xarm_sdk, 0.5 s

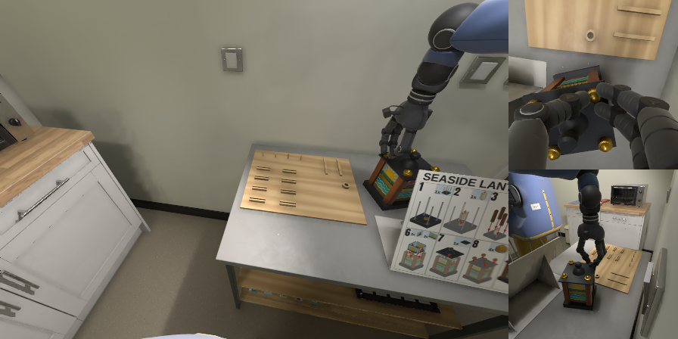R 808 -253 191, 0 -1 -100, 98 20 0, 6, tips 0 -16 175, 15 13 177, -15 13 176. Base. Camera 135 20 611, 70 24 -68, 32 -95 -1
arm.set_servo_cartesian([807.5, -253.5, 190.9, -179.9, 0.5, 101.3])
arm.set_gripper_position(33)
arm.move_thumb(0.0, -15.6, 175.5)
arm.move_index(15.2, 13.0, 176.6)
arm.move_middle(-15.2, 12.7, 176.4)
base.move(0.0, 0.0, 0.0)

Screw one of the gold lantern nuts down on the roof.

arm.set_servo_cartesian([808.6, -255.2, 189.8, -179.8, 0.3, 155.6])
arm.set_gripper_position(134)
arm.move_thumb(0.0, -25.6, 176.4)
arm.move_index(15.2, 21.1, 177.6)
arm.move_middle(-15.2, 21.7, 177.3)
